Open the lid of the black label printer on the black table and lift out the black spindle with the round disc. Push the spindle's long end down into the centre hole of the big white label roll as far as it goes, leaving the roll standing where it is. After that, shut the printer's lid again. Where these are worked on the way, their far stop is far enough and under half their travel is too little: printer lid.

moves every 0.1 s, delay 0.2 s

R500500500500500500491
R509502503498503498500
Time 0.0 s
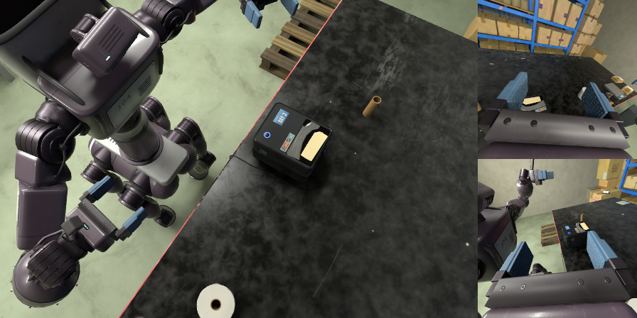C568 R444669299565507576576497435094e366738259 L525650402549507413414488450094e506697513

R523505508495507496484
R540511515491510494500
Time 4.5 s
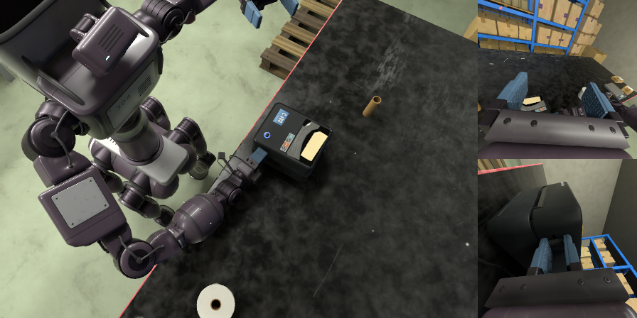C568 R522760361563499578500400500024e431734272 L525650402549507413414488450094e506697513

R498505502
hold
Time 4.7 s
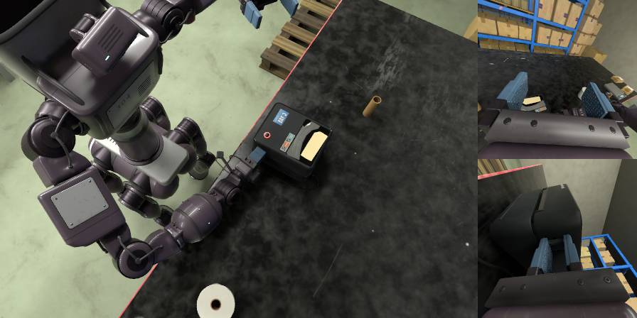C568 R521760362563499577500400499024e430736272 L525650402549507413414488450094e506697513

hold
R500499501500499503500
R502492500502499506500
R505482498505499511500
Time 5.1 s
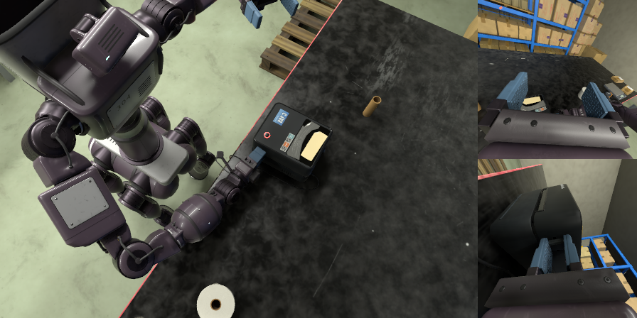C568 R521760362563499577500400499024e430736272 L525650402549507413414488450094e506697513

R507473497509499514500
R509470496510499516500
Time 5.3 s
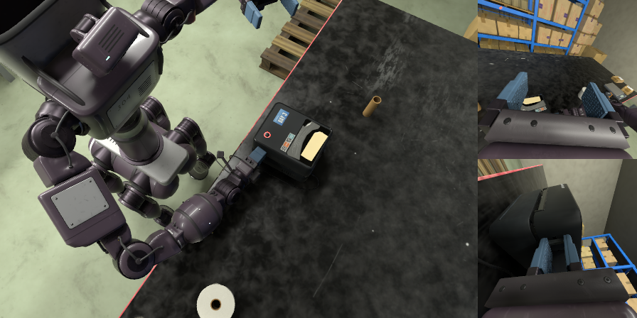C568 R522759362563500578503400498024e431734271 L526650402549507413414488450094e506697513

R511470495510500516500
R512471495511500517500
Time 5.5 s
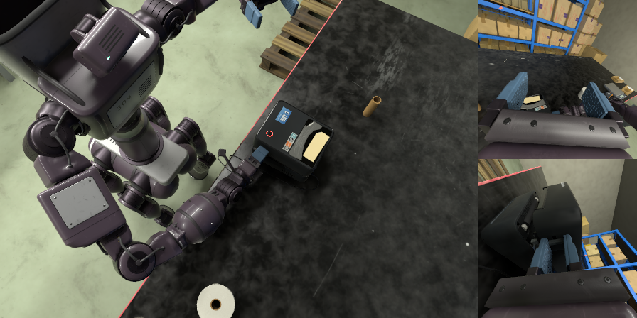C568 R523754361563502578513401493024e433729269 L525650402549507413414488450094e506697513

R513472494511500517500
R515473493511500516500
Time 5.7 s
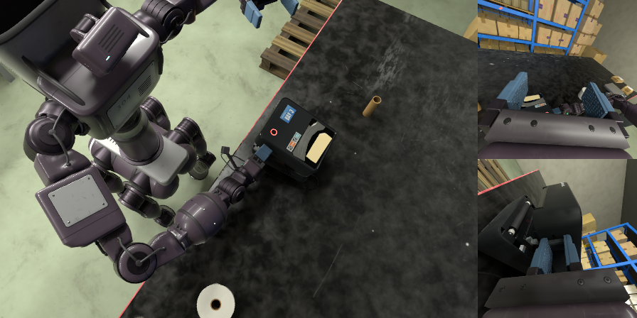C568 R525749359562504578524404486024e436722268 L525650402549507413414488450094e506697513

R517474493510500516500
R518475492510500517500
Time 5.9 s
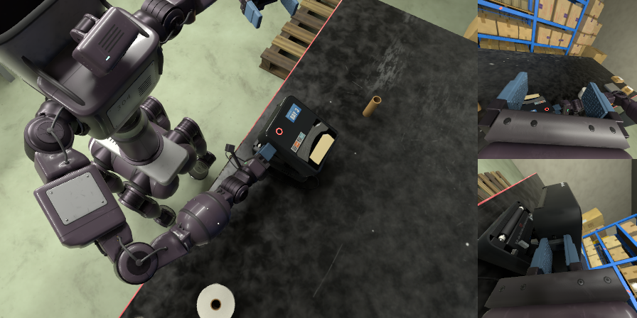C568 R528743358562506578536409479024e439714266 L525650402549507413414488450094e506697513

R519476491511500517500
R521478490511500517500
